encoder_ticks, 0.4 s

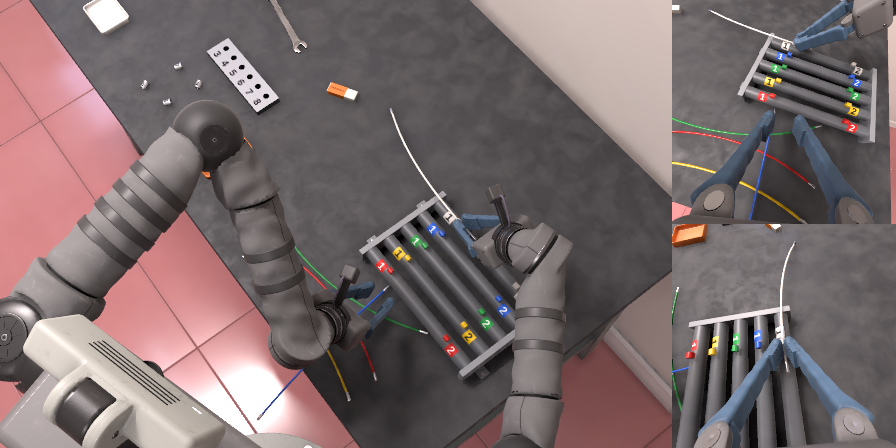R joints 50 27 -46 73 -123 79 -70, 665 -92 51, 21 64 -74, 95 -31 0, 2. L joints 105 -3 -129 124 -164 91 110, 444 -44 88, 67 -8 -74, -12 -99 0, 29. Camera 39 -349 1539, 30 28 -91, 58 -81 -6
2611,2360,1521,2877,651,2946,1252,2,3247,2010,585,3461,180,3081,3300,29

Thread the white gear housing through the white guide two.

2597,2402,1531,2906,670,2955,1238,0,3247,2010,585,3461,180,3081,3300,29
